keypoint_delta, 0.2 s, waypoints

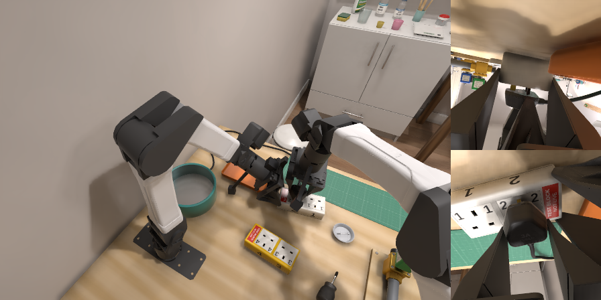R 212 585 403, 2 97 25, -95 -6 31, 49. L 160 617 409, 81 52 -28, 31 2 95, 60. Camera 1447, 0 72 69, 100 0 0

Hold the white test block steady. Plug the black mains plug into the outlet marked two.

R500501500491499503509500497 L500500500497500491503500510
